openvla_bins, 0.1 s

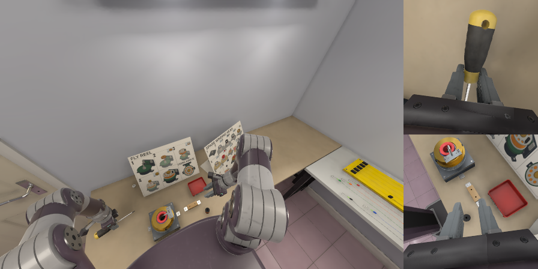R 29 317 740, -62 59 51, -9 -70 71, 30. L -488 501 751, -4 76 65, -64 -52 56, 26. Base. Camera 944, 0 -73 -69

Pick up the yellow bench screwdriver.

112 130 120 129 121 123 86 134 127 123 122 107 112 45 128 128 128
